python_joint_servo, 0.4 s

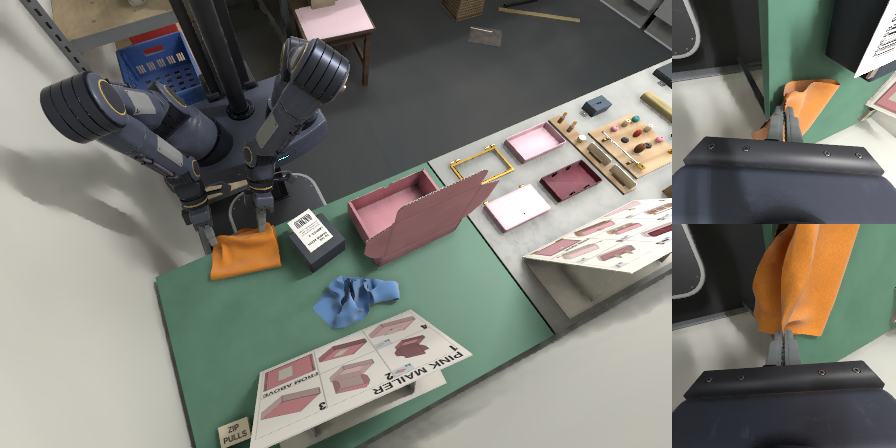R joints -9 44 -18 151 14 -45 -108, 324 -226 858, 48 -9 -87, 88 1 48, 2. L joints -23 62 20 128 43 -44 69, 347 -84 860, 45 -34 -83, 88 1 47, 2. Torso joints 563. Base. Camera 855 -50 1754, -42 17 -89, 42 91 -3
right.servo_j([-0.152, 0.773, -0.312, 2.628, 0.242, -0.787, -1.881])
right.gripper.move(0.002)
left.servo_j([-0.406, 1.082, 0.350, 2.232, 0.746, -0.764, 1.209])
left.gripper.move(0.002)
torso.move(0.563)
base.move(0.000, 0.000, 0.000)

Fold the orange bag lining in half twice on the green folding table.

right.servo_j([-0.085, 0.897, -0.295, 2.649, 0.177, -0.951, -1.829])
right.gripper.move(0.001)
left.servo_j([-0.410, 1.182, 0.361, 2.266, 0.657, -0.894, 1.297])
left.gripper.move(0.000)
